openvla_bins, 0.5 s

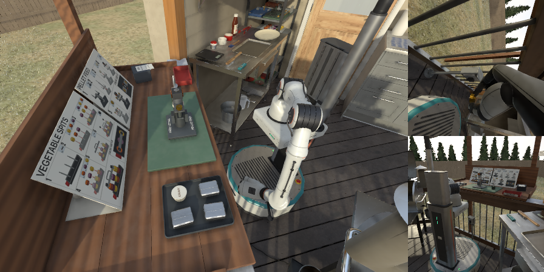R 263 316 1198, 15 5 99, -98 -15 16, 9, tips 20 45 176, 22 89 179, 9 62 94, -14 59 84, -31 58 76. Base. Camera 1649, 0 -70 -71

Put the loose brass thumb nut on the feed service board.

138 86 44 92 119 130 0 129 132 127 129 124 126 128 129 124 128 129 125 128 129 125 128 128 128
